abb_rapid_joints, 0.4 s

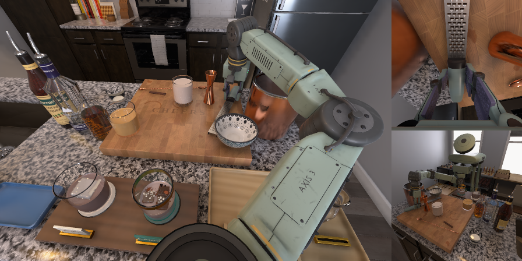R joints 50 105 -79 79 96 -97 51, 827 -97 64, 16 -6 -99, 34 94 0, 35. Torso joints 610. Base. Head 5 45. Camera 237 7 428, 71 6 -71, 9 -100 0
MoveAbsJ [49.7,105.4,-79.2,79.2,95.5,-97.2,51.0], vmax, fine, tool0;
g_MoveTo 35.3;
Set_torso [609.6];
Set_base [0.0,0.0,0.0];
Set_head [5.0,44.9];

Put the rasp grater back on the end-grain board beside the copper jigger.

g_MoveTo 50.5;
